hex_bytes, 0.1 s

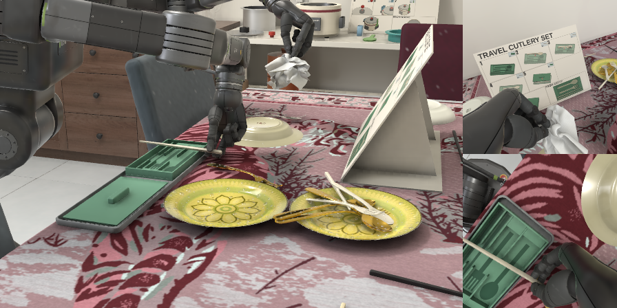R -47 416 1267, -26 53 -80, 17 85 51, 1, tips 15 38 124, 24 54 125, 7 55 125, -10 43 56, -22 42 51. L 144 243 1453, -14 90 -41, -94 0 33, 0, tips 15 -41 125, 24 -50 126, 3 -46 125, -10 -43 56, -22 -42 51. Base. Camera 1197, 0 32 95, 100 1 0

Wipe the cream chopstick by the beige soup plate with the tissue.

80080D7FE8188127F1FED8008008008008008008008008008008008008008008007FC8017FF800800800FFF800800800800800800800800800800800800800800800800800800
